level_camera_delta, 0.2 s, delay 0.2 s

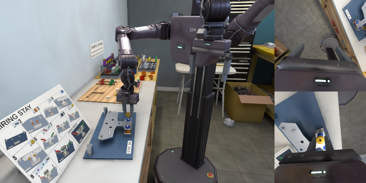R -56 484 849, 0 100 0, 94 0 -33, 28. L 246 194 614, 0 100 0, -67 0 74, 110. Base. Camera 1441, -1 39 92, 100 2 0

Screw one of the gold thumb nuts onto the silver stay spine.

R501510500500500500472 L500500500500500500500 B500500500
